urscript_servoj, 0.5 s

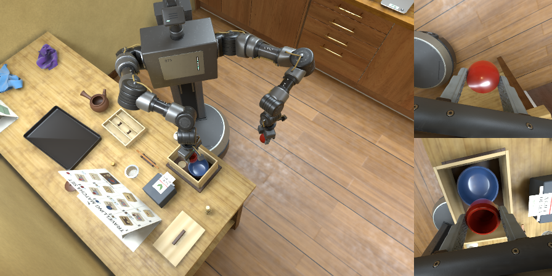R joints 117 -3 -118 75 -69 34 -55, 571 -30 173, -1 0 -100, 67 -74 0, 53. L joints 111 48 -121 111 -71 7 61, 486 358 64, 0 0 -100, 100 2 0, 53. Torso joints 653. Base. Camera 1164 4 1453, -47 4 -88, 17 98 -5
servoj([2.0473, -0.0459, -2.0554, 1.3095, -1.2071, 0.5935, -0.9596]) # right
rq_move(133) # right
servoj([1.9325, 0.8357, -2.1123, 1.9298, -1.2343, 0.1287, 1.0727]) # left
rq_move(132) # left
set_torso([0.653])
set_base([0.000, 0.000, 0.0000])

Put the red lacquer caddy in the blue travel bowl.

servoj([1.8889, -0.1208, -2.1021, 1.2019, -1.1415, 0.4972, -0.9282]) # right
rq_move(140) # right
servoj([1.9320, 0.8381, -2.1128, 1.9289, -1.2334, 0.1292, 1.0696]) # left
rq_move(141) # left
set_base([0.000, 0.000, 0.0001])
